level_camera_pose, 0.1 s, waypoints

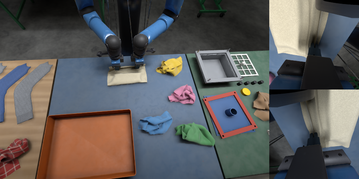R -79 689 441, 0 100 0, 13 0 -99, 3. L 56 690 459, 0 100 0, -13 0 99, 2. Base. Camera 704, 5 92 39, 100 -6 0
R480672360500600500513500401003 L514672365500600500487500599002 B500500500

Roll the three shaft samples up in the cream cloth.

R480672360500600500513500401006 L514672365500600500487500599006
